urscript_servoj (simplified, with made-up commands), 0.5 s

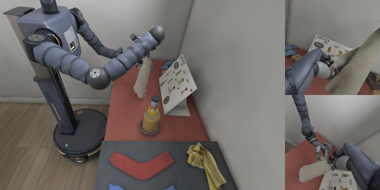R joints 83 30 -60 77 113 -82 -48, 563 -64 1153, 0 18 -98, -9 98 18, 0, tips 15 58 119, 24 47 124, 4 32 116, -10 43 56, -22 42 51. L joints 20 25 -46 117 -24 -51 115, 566 27 994, 59 -69 -42, -81 -53 -26, 0, tips 18 -35 125, 20 -48 121, 6 -35 93, -12 -81 122, -27 -83 109. Torso joints 728. Base. Camera 508 -848 1572, 5 72 -69, 100 0 8
right: servoj([1.4493, 0.5269, -1.0438, 1.3360, 1.9751, -1.4371, -0.8367])
right: rq_move(255)
right: set_thumb([0.015, 0.058, 0.119])
right: set_index([0.024, 0.047, 0.124])
right: set_middle([0.004, 0.032, 0.116])
right: set_ring([-0.010, 0.043, 0.056])
right: set_little([-0.022, 0.042, 0.051])
left: servoj([0.3510, 0.4368, -0.8052, 2.0374, -0.4127, -0.8881, 2.0157])
left: rq_move(255)
left: set_thumb([0.018, -0.035, 0.125])
left: set_index([0.020, -0.048, 0.121])
left: set_middle([0.006, -0.035, 0.093])
left: set_ring([-0.012, -0.081, 0.122])
left: set_little([-0.027, -0.083, 0.109])
set_torso([0.728])
set_base([0.000, 0.000, 0.0000])

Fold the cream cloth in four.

right: servoj([1.4134, 0.5732, -1.0345, 1.4054, 1.9493, -1.3521, -0.7527])
right: set_thumb([0.021, 0.085, 0.100])
right: set_index([0.017, 0.028, 0.114])
right: set_middle([0.004, 0.028, 0.113])
left: servoj([0.3941, 0.5036, -0.8189, 2.0668, -0.3224, -0.8904, 1.9523])
left: set_thumb([0.016, -0.039, 0.124])
left: set_index([0.020, -0.043, 0.119])
left: set_middle([0.006, -0.033, 0.091])
left: set_ring([-0.012, -0.080, 0.122])
set_base([0.000, 0.000, 0.0003])
